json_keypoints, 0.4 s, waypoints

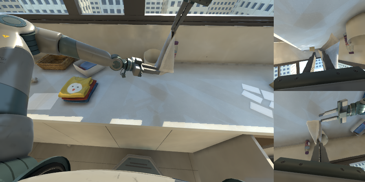R 672 -121 406, 48 13 -87, 14 96 23, 4. L 631 -69 180, 29 -89 -34, 95 31 0, 31. Base. Head 6 48. Camera 135 8 522, 67 7 -74, 10 -99 0
{"right": {"points": [614.7, -136.8, 509.7, 670.7, -132.5, 402.9, 674.1, -109.7, 408.3]}, "left": {"points": [595.9, 38.7, 220.8, 654.9, -60.7, 179.8, 606.8, -76.4, 179.8]}, "base": [0.0, 0.0, 0.000], "head": [0.100, 0.829]}

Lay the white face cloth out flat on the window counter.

{"right": {"points": [614.6, -136.5, 509.9, 670.5, -132.9, 403.0, 674.1, -109.2, 408.6]}, "left": {"points": [618.8, 30.3, 220.7, 677.9, -69.1, 179.8, 629.8, -84.8, 179.9]}}
